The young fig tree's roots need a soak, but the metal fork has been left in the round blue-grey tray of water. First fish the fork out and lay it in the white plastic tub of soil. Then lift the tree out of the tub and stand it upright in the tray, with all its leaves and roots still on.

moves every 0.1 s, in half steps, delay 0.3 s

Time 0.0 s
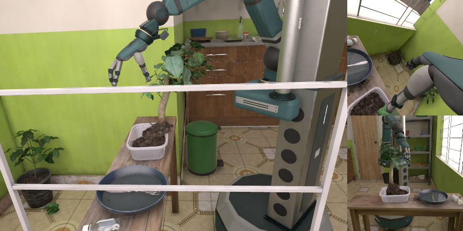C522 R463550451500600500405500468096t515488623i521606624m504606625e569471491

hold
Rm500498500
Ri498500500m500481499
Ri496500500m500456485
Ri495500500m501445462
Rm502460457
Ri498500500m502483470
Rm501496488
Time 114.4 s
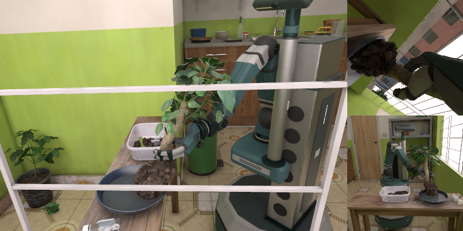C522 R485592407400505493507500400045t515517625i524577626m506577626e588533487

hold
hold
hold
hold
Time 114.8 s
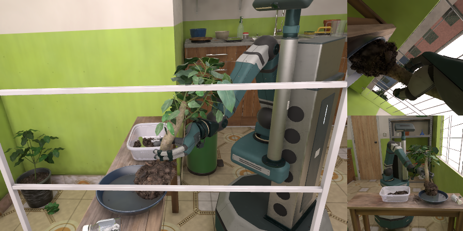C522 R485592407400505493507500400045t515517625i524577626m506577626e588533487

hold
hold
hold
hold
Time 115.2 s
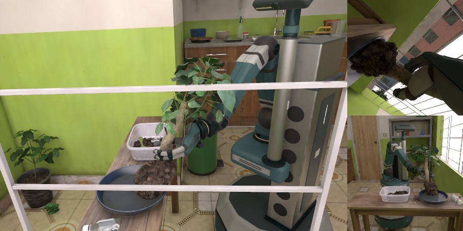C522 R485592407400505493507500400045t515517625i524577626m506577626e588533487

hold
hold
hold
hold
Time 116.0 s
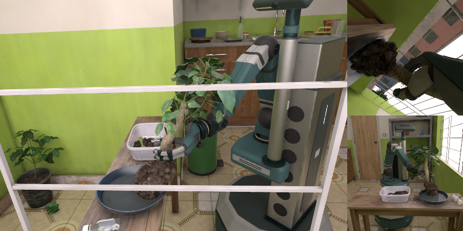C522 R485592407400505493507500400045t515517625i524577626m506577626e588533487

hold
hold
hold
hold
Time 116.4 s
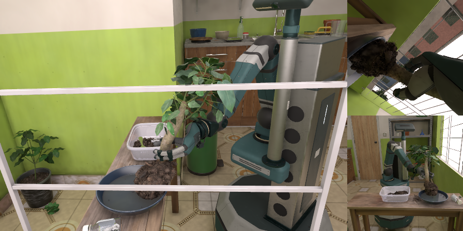C522 R485592407400505493507500400045t515517625i524577626m506577626e588533487

hold
hold
hold
hold
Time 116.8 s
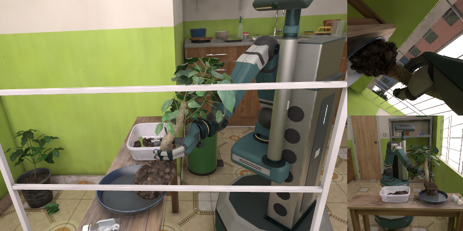C522 R485592407400505493507500400045t515517625i524577626m506577626e588533487

hold
hold
hold
hold
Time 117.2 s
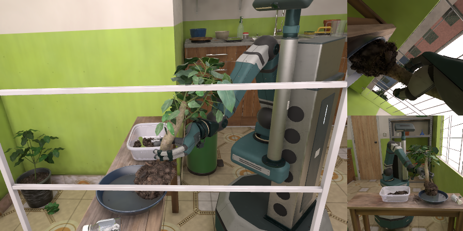C522 R485592407400505493507500400045t515517625i524577626m506577626e588533487

hold
hold
hold
hold
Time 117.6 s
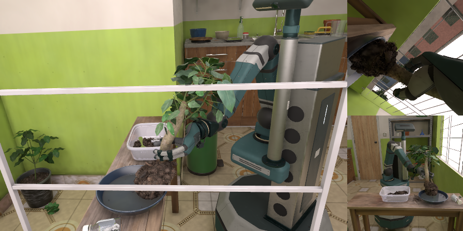C522 R485592407400505493507500400045t515517625i524577626m506577626e588533487

hold
hold
hold
hold
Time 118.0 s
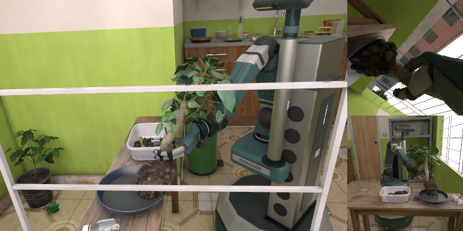C522 R485592407400505493507500400045t515517625i524577626m506577626e588533487

hold
hold
hold
hold
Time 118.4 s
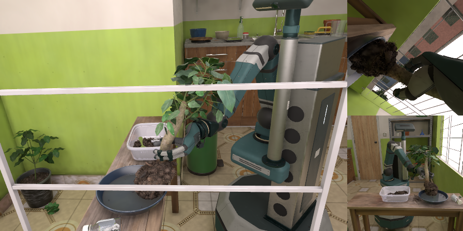C522 R485592407400505493507500400045t515517625i524577626m506577626e588533487

hold
Re493490495
Re491484493
R500502502e491486493
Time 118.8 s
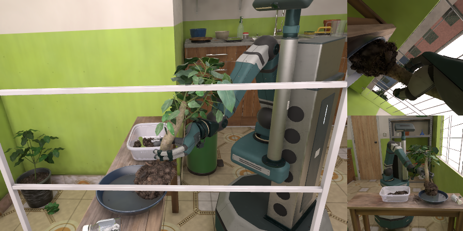C522 R485592407400505493507500400045t515517625i524577626m506577626e588533487

Re485472485
Re480466482
Re482472483
Re483476485
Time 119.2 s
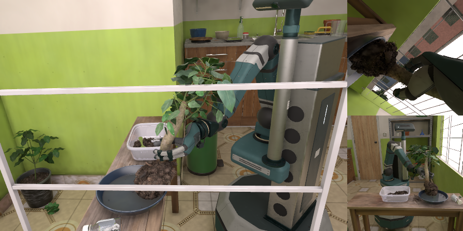C522 R485592407400505493507500400045t515517625i524577626m506577626e588532486

Re483476485
Re482474483
Re480472482
Re478472480
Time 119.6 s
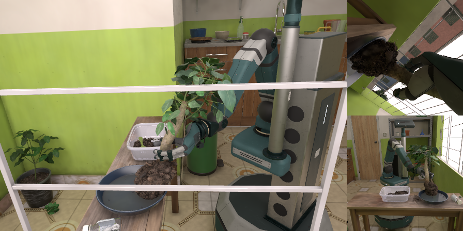C522 R485592407400505493507500400045t515517625i524577626m506577626e584526483

Re478472480
Re478474480
Re478476480
Re478476480
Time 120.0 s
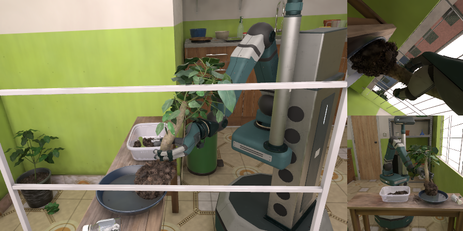C522 R485592407400505493507500400045t515517625i524577626m506577626e580520479

Re478476480
Re478478480
Re478480480
Re478480480
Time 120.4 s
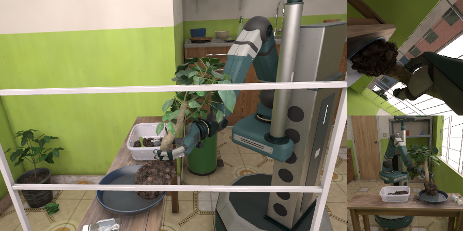C522 R485592407400505493507500400045t515517625i524577626m506577626e575515475

Re478480480
Re478482480
Re478482480
Re478484480
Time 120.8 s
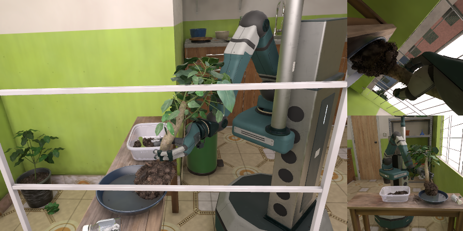C522 R485592407400505493507500400045t515517625i524577626m506577626e570511471

Re478484480
Re480484480
Re480486482
R502498500e482488483
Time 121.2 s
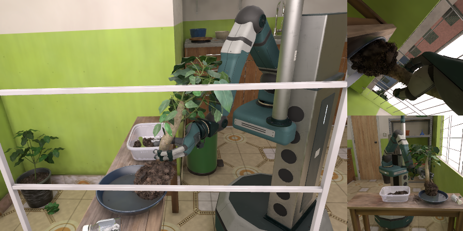C522 R485592407400505493507500400045t515517625i524577626m506577626e565507467

Re485490485
Re489492489
Re491494491
Re493494493
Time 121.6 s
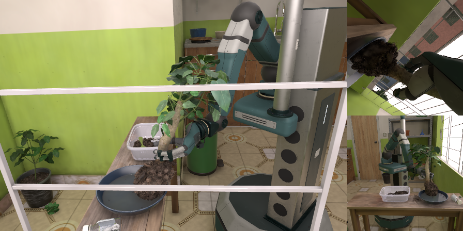C522 R485592407400505493507500400045t515517625i524577626m506577626e561504463

R500498500
Re496496496
hold
hold
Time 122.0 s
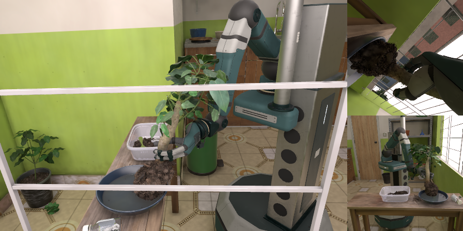C522 R485592407400505493507500400045t515517625i524577626m506577626e559503461

hold
hold
hold
hold
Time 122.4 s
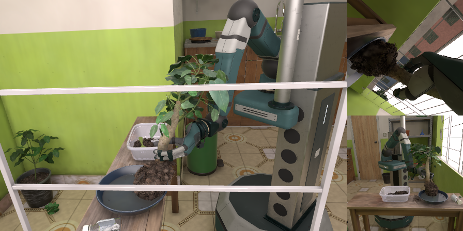C522 R485592407400505493507500400045t515517625i524577626m506577626e558502460

hold
hold
hold
hold
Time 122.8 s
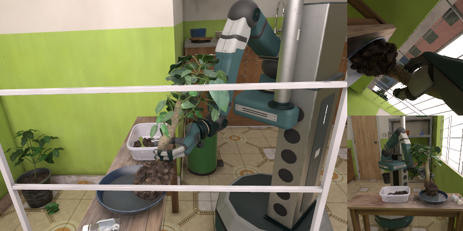C522 R485592407400505493507500400045t515517625i524577626m506577626e558502460

hold
hold
hold
hold
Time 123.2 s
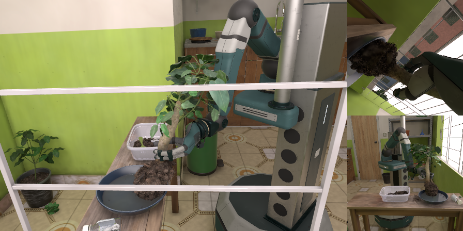C522 R485592407400505493507500400045t515517625i524577626m506577626e558502460

hold
hold
hold
hold
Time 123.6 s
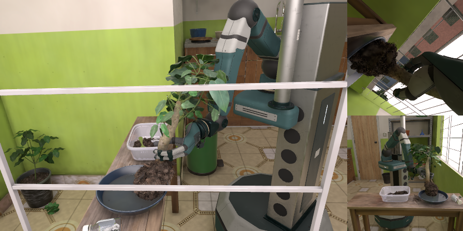C522 R485592407400505493507500400045t515517625i524577626m506577626e558502460

hold
hold
hold
hold
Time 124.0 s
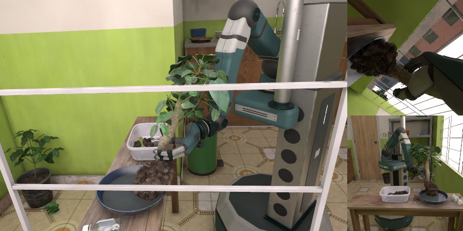C522 R485592407400505493507500400045t515517625i524577626m506577626e558502460

hold
hold
hold
hold
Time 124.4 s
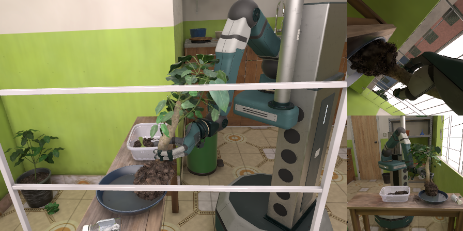C522 R485592407400505493507500400045t515517625i524577626m506577626e558502460

hold
hold
hold
hold
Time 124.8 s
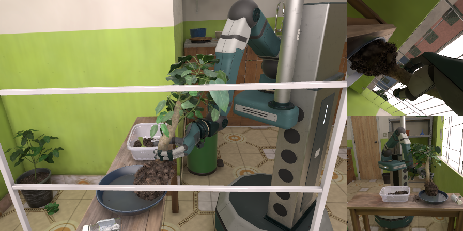C522 R485592407400505493507500400045t515517625i524577626m506577626e558502460

hold
hold
hold
hold
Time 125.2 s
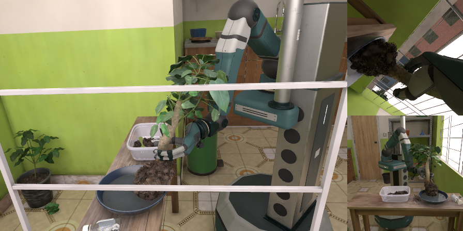C522 R485592407400505493507500400045t515517625i524577626m506577626e558502460

hold
R500500500e496498496
Re491496493
R500502500e489496489
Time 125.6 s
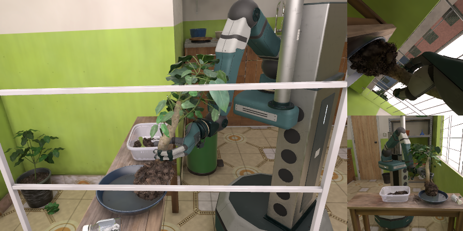C522 R485592407400505493507500400045t515517625i524577626m506577626e558502460

Re487496489
Re487494487
Re485494485
Re485494485
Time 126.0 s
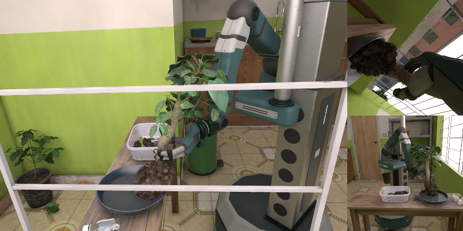C522 R485592407400505493507500400045t515517625i524577626m506577626e557502459

Re485494485
Re487494487
Re487494487
R502500500e489494489
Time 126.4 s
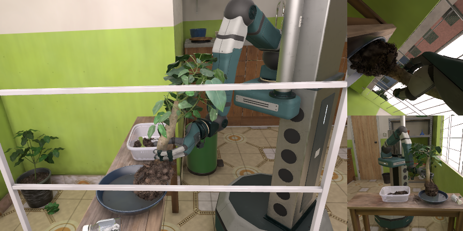C522 R485592407400505493507500400045t515517625i524577626m506577626e554500456

Re491496489
hold
R500498500e493496495
Re495496494
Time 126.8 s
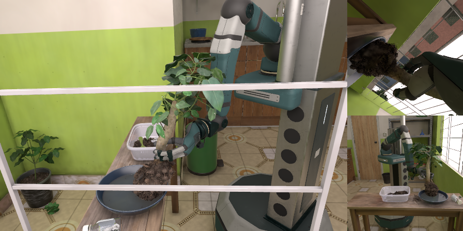C522 R485592407400505493507500400045t515517625i524577626m506577626e551499454

hold
hold
hold
hold
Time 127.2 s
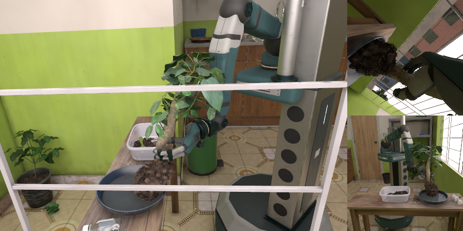C522 R485592407400505493507500400045t515517625i524577626m506577626e549499452

hold
hold
hold
hold
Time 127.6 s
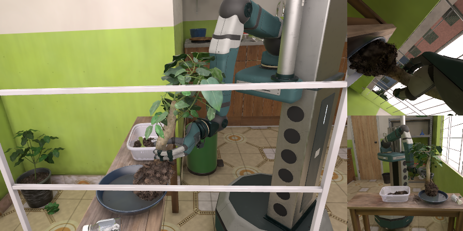C522 R485592407400505493507500400045t515517625i524577626m506577626e549499452

hold
hold
hold
hold
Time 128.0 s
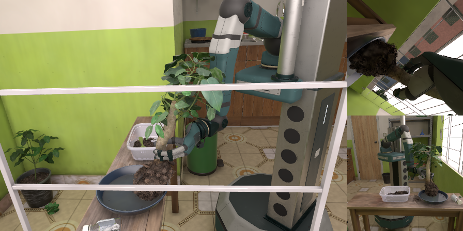C522 R485592407400505493507500400045t515517625i524577626m506577626e549499452

hold
hold
hold
hold
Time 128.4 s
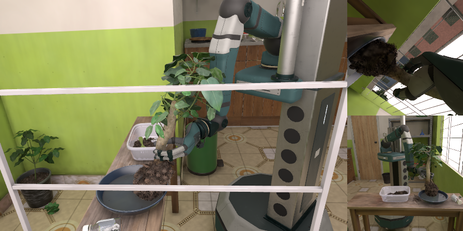C522 R485592407400505493507500400045t515517625i524577626m506577626e549499452

hold
hold
hold
hold
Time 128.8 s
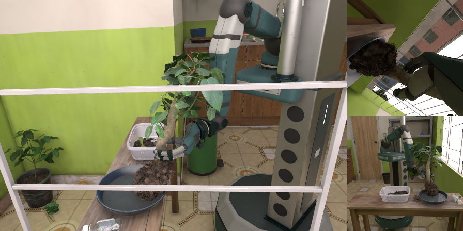C522 R485592407400505493507500400045t515517625i524577626m506577626e549499452

hold
hold
hold
hold
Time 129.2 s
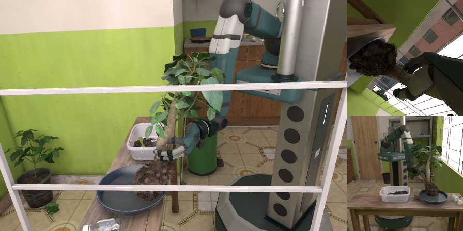C522 R485592407400505493507500400045t515517625i524577626m506577626e549499452

hold
hold
hold
hold
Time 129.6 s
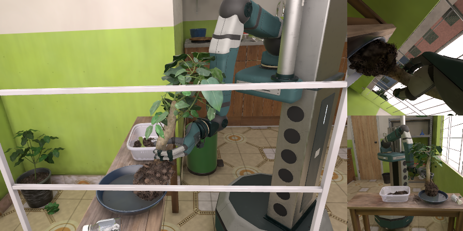C522 R485592407400505493507500400045t515517625i524577626m506577626e549499452

hold
hold
hold
hold
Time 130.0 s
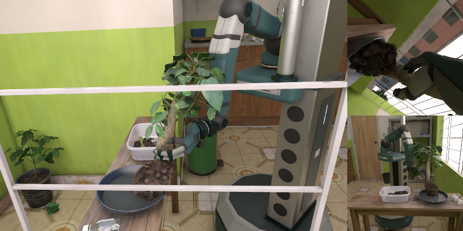C522 R485592407400505493507500400045t515517625i524577626m506577626e549499452

hold
hold
hold
hold
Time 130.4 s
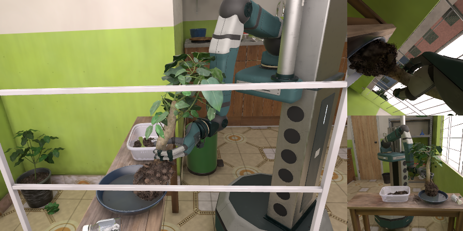C522 R485592407400505493507500400045t515517625i524577626m506577626e549499452

hold
hold
hold
hold
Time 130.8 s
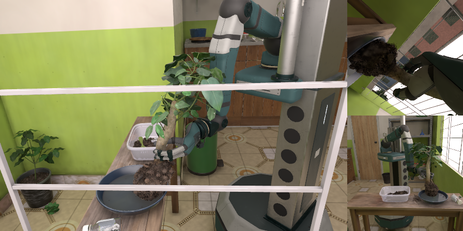C522 R485592407400505493507500400045t515517625i524577626m506577626e549499452

hold
hold
hold
hold
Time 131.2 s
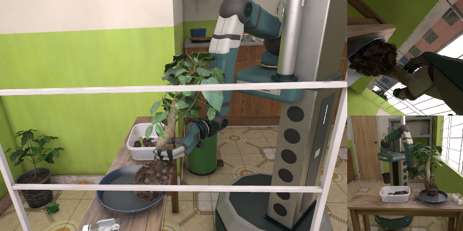C522 R485592407400505493507500400045t515517625i524577626m506577626e549499452

hold
hold
hold
hold
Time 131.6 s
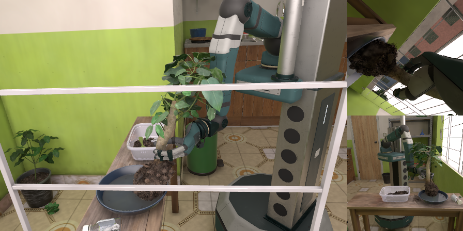C522 R485592407400505493507500400045t515517625i524577626m506577626e549499452

hold
hold
hold
hold
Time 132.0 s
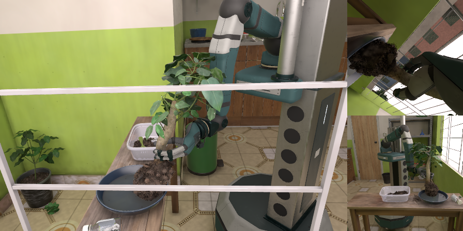C522 R485592407400505493507500400045t515517625i524577626m506577626e549499452

hold
hold
hold
hold
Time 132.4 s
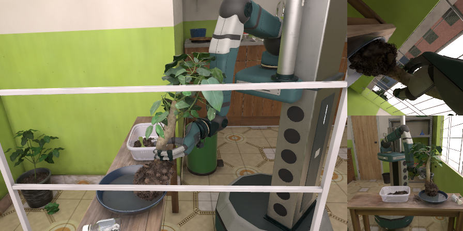C522 R485592407400505493507500400045t515517625i524577626m506577626e549499452

hold
hold
hold
hold
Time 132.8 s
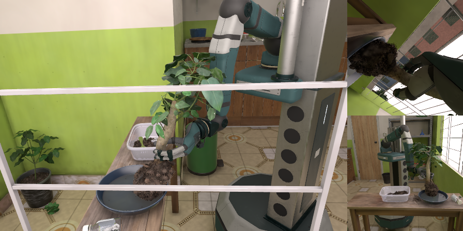C522 R485592407400505493507500400045t515517625i524577626m506577626e549499452

hold
hold
hold
hold
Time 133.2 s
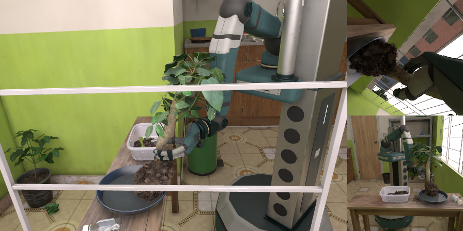C522 R485592407400505493507500400045t515517625i524577626m506577626e549499452

hold
hold
hold
hold
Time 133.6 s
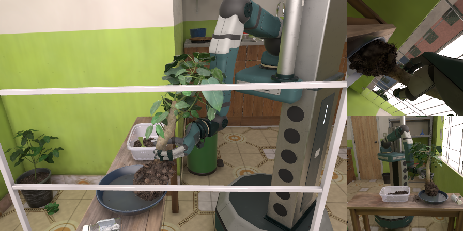C522 R485592407400505493507500400045t515517625i524577626m506577626e549499452

hold
hold
hold
hold
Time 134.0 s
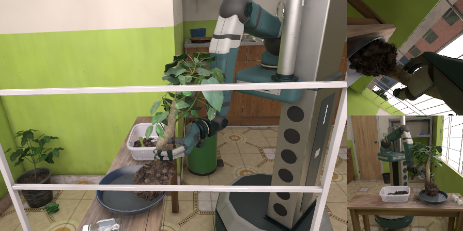C522 R485592407400505493507500400045t515517625i524577626m506577626e549499452

hold
hold
hold
hold
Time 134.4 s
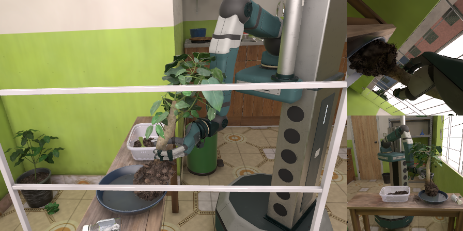C522 R485592407400505493507500400045t515517625i524577626m506577626e549499452

hold
hold
hold
hold
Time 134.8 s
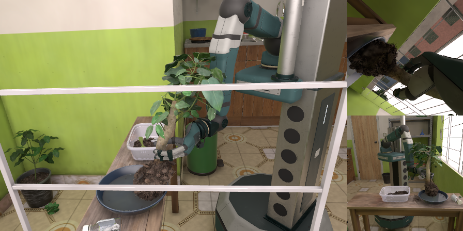C522 R485592407400505493507500400045t515517625i524577626m506577626e549499452

hold
hold
R506500499502500502500t500501500i500499500m500499500
R510500499504498504500
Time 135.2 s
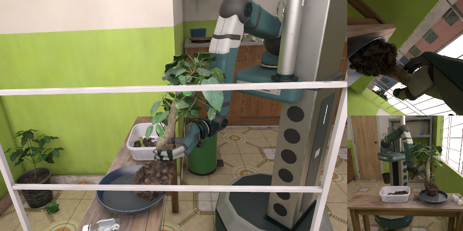C522 R485592407400505493507500400045t515517625i524577626m506577626e549499452

R512502499504498504500t500505499i500497499m500497499
R510502499504498504500t500503500i500497500m500498500
R510502499504498504500t500505500m500498500
R510500499504498504500t500499500i500501500m500501500
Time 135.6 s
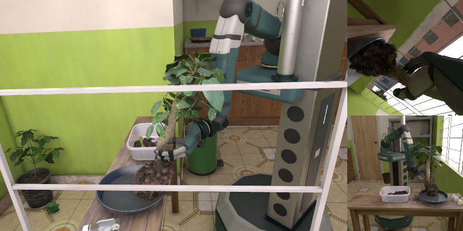C522 R486592407400504492508502400044t515517625i524576626m506576626e550499452

R508500499t500499500i499500500m500499500
Rt500499500i499500500
R500500500i500499500m500499500
hold
